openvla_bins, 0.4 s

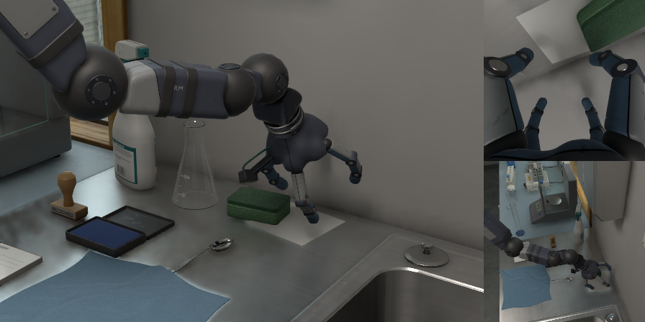R 122 30 1307, 37 58 73, 16 -81 56, 114, tips 0 -70 146, 60 0 147, 0 60 147, -60 0 147. Base. Camera 1498, 0 -93 -36

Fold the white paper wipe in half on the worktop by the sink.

90 102 142 104 139 158 187 128 130 128 128 128 128 128 128 128 128 128 128 128 128 128
